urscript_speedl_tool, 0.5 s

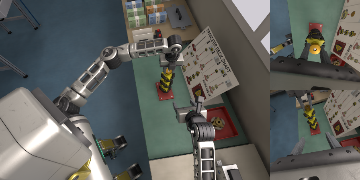R 173 677 261, -8 65 76, 99 0 11, 71. L 131 714 466, 0 100 0, 100 0 1, 33. Base. Camera 958, -7 89 45, 100 8 0

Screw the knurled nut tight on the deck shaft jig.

speedl(in_tool([0.000, 0.000, 0.000, 0.00, 0.00, 0.00]), a=5) # right
rq_move(90) # right
speedl(in_tool([0.000, 0.000, 0.001, 0.01, 0.00, 2.02]), a=5) # left
rq_move(199) # left
set_base([0.000, 0.000, 0.000])
